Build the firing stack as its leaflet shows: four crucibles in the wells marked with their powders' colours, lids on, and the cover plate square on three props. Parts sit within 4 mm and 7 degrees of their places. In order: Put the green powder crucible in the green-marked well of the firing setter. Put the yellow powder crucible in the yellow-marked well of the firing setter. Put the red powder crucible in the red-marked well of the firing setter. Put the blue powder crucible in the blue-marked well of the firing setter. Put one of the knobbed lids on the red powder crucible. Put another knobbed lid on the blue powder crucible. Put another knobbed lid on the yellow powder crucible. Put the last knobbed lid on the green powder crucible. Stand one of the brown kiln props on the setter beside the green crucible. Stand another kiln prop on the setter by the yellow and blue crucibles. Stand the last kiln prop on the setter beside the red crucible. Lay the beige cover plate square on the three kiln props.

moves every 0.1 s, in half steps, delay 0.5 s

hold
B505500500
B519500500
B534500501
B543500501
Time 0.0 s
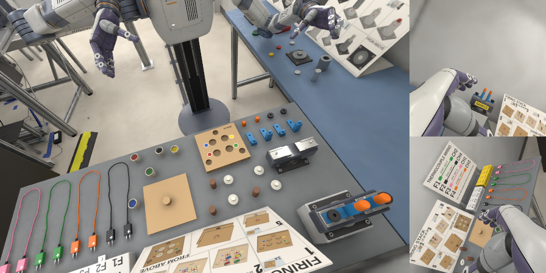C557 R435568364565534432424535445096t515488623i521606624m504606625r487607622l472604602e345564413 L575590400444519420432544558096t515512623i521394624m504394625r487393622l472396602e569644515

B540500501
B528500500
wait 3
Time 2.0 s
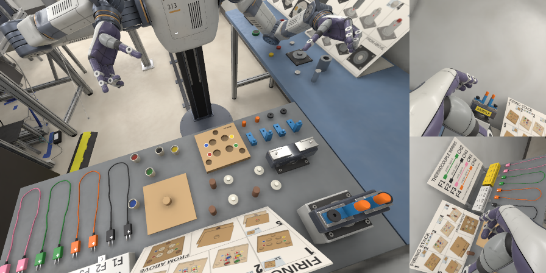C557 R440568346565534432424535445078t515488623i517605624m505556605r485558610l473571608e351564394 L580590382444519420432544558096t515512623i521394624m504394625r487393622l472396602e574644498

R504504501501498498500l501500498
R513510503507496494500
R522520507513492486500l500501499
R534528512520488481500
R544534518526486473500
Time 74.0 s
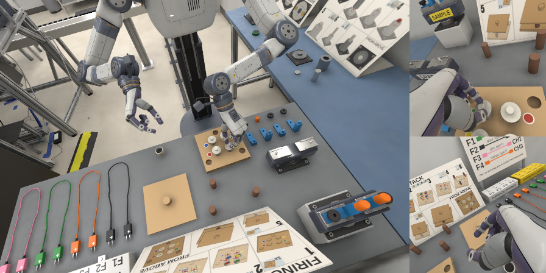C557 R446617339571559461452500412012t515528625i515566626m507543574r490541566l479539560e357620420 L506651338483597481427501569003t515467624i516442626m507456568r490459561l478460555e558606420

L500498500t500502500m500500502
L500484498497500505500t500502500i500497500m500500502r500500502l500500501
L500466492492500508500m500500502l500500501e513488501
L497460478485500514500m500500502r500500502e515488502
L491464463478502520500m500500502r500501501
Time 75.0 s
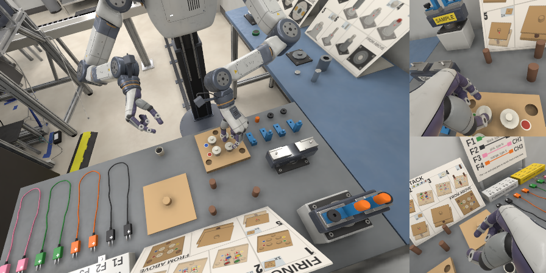C557 R446617339571559461452500412012t515528625i515566626m507543574r490541566l479539560e357620421 L505646336478594476426500568016t515475624i515432626m507456572r490459565l478460558e560605420

L484502446473502525500
L485502450476502520500e479514499
L487502456481500515500e478508495
L491502473490500509500
L495502489495500505500
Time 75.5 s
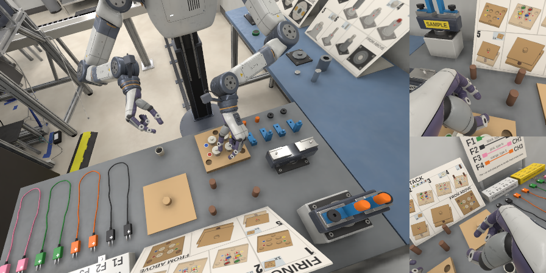C557 R446617339571559461452500412012t515528625i515566626m507543574r490541566l479539560e357620420 L501642323459581457427500569016t515475624i515431626m507456574r490460566l479461559e559609422

hold
hold
L500500500
L491504490t500503500i499497500
L472514472
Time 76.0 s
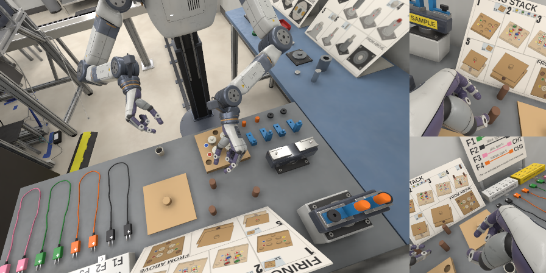C557 R446617339571559461452500412012t515528625i515566626m507543574r490541566l479539560e357620421 L497642312447565445428500569016t515475624i515431626m507456574r490460566l479461559e554612422

L461526458t500503500
L459542459
L474546471
L486544487
L497530497
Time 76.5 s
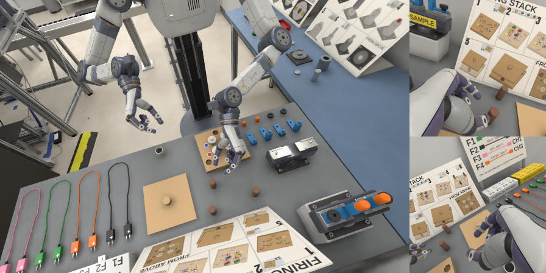C557 R446617339571559461452500412012t515528625i515566626m507543574r490541566l479539560e357620421 L497642311447564445428500569017t515475624i515431626m507456574r490460566l479461559e554612422

hold
L500504500
L500500500e505494497
hold
hold
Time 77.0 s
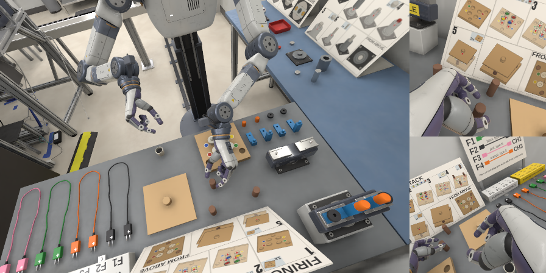C557 R446617339571559461452500412012t515528625i515566626m507543574r490541566l479539560e357620421 L489651303447564445428500569021t515478624i515429626m507456574r490460566l479461559e541613417

Lt500494500i500507500
Lt500489500
Lt500495500i500507500
Lt500495500i501506500
Lt500500499i500503499
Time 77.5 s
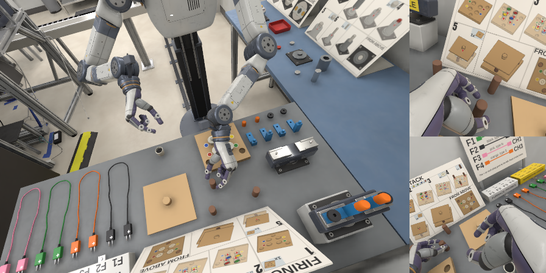C557 R446617339571559461452500412012t515528625i515566626m507543574r490541566l479539560e357620421 L489653303447564445428500569021t515478624i515429626m507456574r490460566l479461559e540613417

Lt501495499i501506498m500501499r500500499l500500499
L500498500t501494499i501506498m500500497r500500497l500500497
L503484503t501494499
L506468509500498500500m500500497r500500497
L524458529500492500500m500500497r500500497l500499498
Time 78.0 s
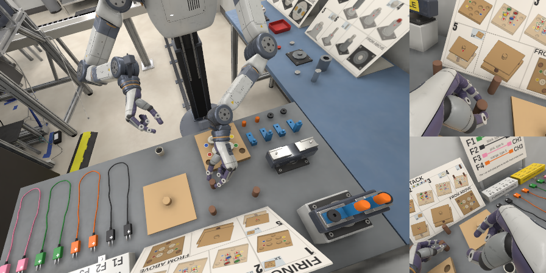C557 R446617339571559461452500412012t515528625i515566626m507543574r490541566l479539560e357620421 L489653303447564445428500569010t515471625i515436626m507456574r490460566l479461559e541613417

L544458553500488500500m500500497
L562468573500484500500m500500497r500499498l500499498e574516547
L570474581500482500500e576516555
L572484587500480500500e571518560
L571488585500480500500r499499499e564518564
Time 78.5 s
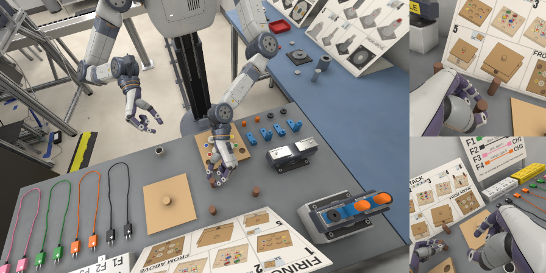C557 R446617339571559461452500412012t515528625i515566626m507543574r490541566l479539560e357620421 L490650304447564444428500569009t515470624i515438625m507456571r491460563l479461556e542613417

L565496578500482500500e555514560
L557506568500486500500e545512555
L541518549500490500500e530512544
L527526532500492500500e516512531
L514522515
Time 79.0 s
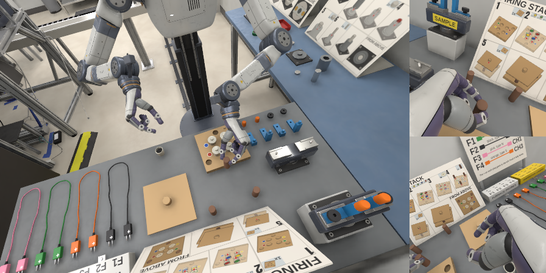C557 R446617339571559461452500412012t515528625i515566626m507543574r490541566l479539560e357620421 L504643320455564438419500558009t515470624i515438625m507456567r491459560l478459554e558617429

hold
hold
hold
L498504500
L498508500
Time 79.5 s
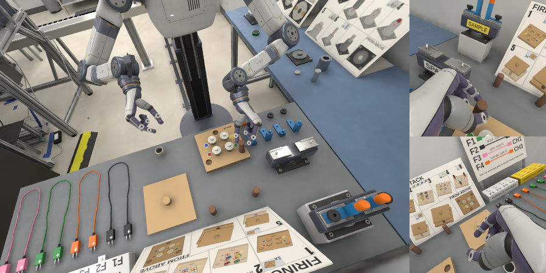C557 R446617339571559461452500412012t515528625i515566626m507543574r490541566l479539560e357620420 L517645335463564433413500549009t515470624i515438625m507456567r490458559l478459554e568620441

L498512500
L498514500
L499516502
L500518502
L500514500
L500512500
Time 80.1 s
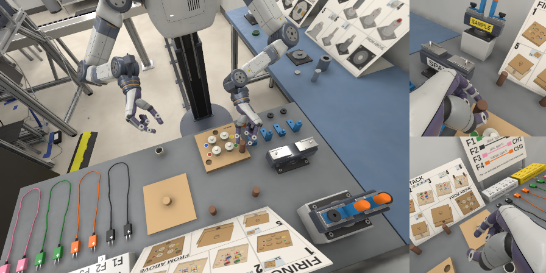C557 R446617339571559461452500412012t515528625i515566626m507543574r490541566l479539560e357620420 L518647336463564433412500548009t515470624i515438625m507456567r490458559l478459554e568621442

hold
hold
hold
L500500500500498500500t500497499i500503499
L500500500500496500500t500499500i500501500
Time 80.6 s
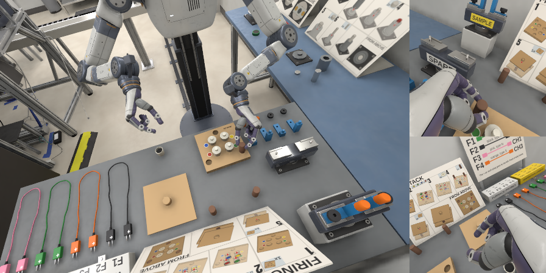C557 R446617339571559461452500412012t515528625i515566626m507543574r490541566l479539560e357620420 L517651336463564433412500548009t515470624i515438625m507456567r490458559l478459554e567622443

L500500500500496500500t500502500i500498500
Lt500504500i500496500
Lt500508500i500492500m500500502r500500502l500500501
Lt500506500m500501503r500502503l500500502
Lm499500505r500502503l500500503
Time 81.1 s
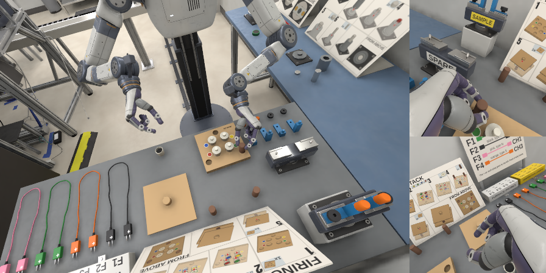C557 R446617339571559461452500412012t515528625i515566626m507543574r490541566l479539560e357620420 L517651336464564433412500548009t515470624i515437625m507456567r490458559l478459554e567622443

R502500500t500496500i500504500 L500496500m499500505r500501503l500500502
R518506489t500494500i500506500 L500478500l500500502
R539516476 L500456502500502500500m500500502r500500502e515482494
R566526460500498500500 L508430515499508502500r500500502e536470503
R584530450 L518414529497514503500m500500501l501500501e556462519
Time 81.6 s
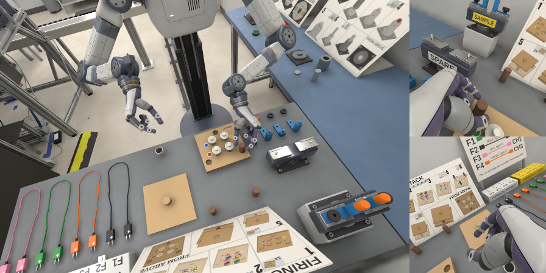C557 R446617339571559461452500412012t515528625i515566626m507543574r490541566l479539560e357620420 L517651336465564432411500546019t515477624i515430626m507456569r490459561l478459555e566623443

R597534442500496502500 L526408547495520503500e571458538
R603536441500496502500 L530410562495522503500l500501501e577452553
R601536441500496502500 L531422566495522503500l500501501e575450559
R599536442500496502500 L528434561495518503500e564452558
R598536440500496502500 L523448550497514503500
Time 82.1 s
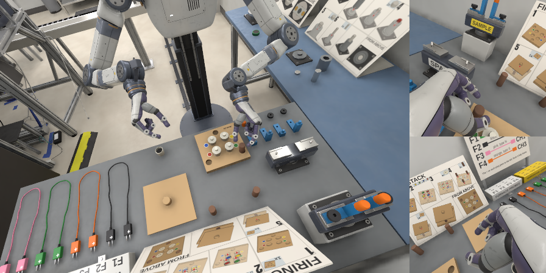C557 R452620335571559461452500412021t515522625i515572626m507543574r490541566l479539560e365624416 L517644337463564432412500548021t515478624i515428626m506457574r490460565l478460558e569620442

R602536437500496502500 L516458539499510502500
R600536439 L510476522
R600536439500498500500e596482463
R593536443500498500500
R582532448500498500500
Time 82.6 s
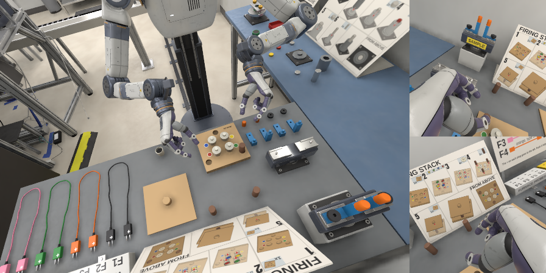C557 R477629321571560464456500410021t515522625i515572626m507543574r490541566l479539560e389630404 L524623351451560437421501562021t515478624i515428626m506457574r490460566l478461559e586609454

R568526458500498502500
R552518468
R529512482
R509506494
L498500500
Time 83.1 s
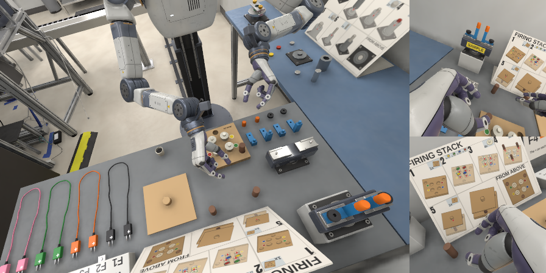C557 R501638306572561467459500409021t515522625i515572626m507543574r490541566l479539560e413627395 L526617356448559438424500565021t515478624i515428626m506457574r490460566l478461559e591604459

hold
hold
R526510487
R548522478
R558538475
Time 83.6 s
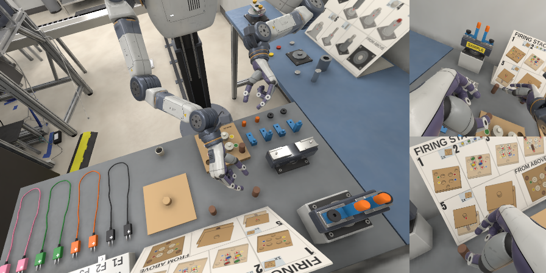C557 R513642299572562468460499408021t515522625i515572626m507543574r490541566l479539560e425623392 L526618356448559438424500565021t515478624i515428626m506457574r490460566l478461559e591604459

R545550480e551468489
R524548490e528472487
R507536494e509482487
R500520498e500492494
R498508500e500498498
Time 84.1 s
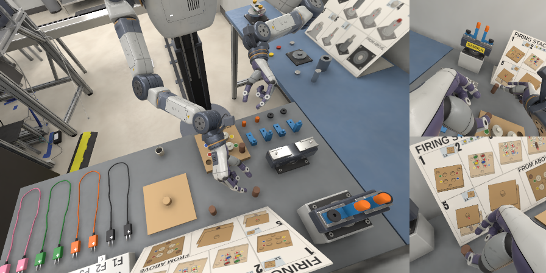C557 R517644297572561468460500408021t515522625i515572626m507543574r490541566l479539560e430621391 L526617356448559438424500565021t515478624i515428626m506457574r490460566l478461559e591604459

R500500500
hold
hold
Rt500507500i500489500
hold
